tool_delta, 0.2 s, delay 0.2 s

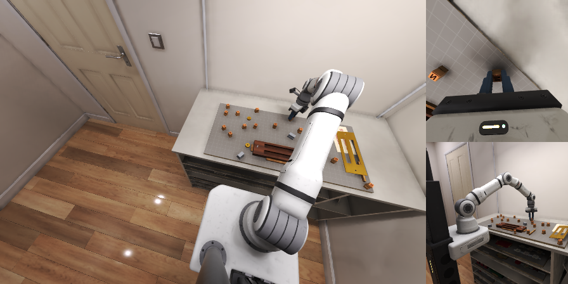R 506 684 623, 0 100 0, 84 0 55, 19. Base. Camera 1574, 0 84 54, 100 0 0

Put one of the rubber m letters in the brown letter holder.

R500500493500500500481 B500500500
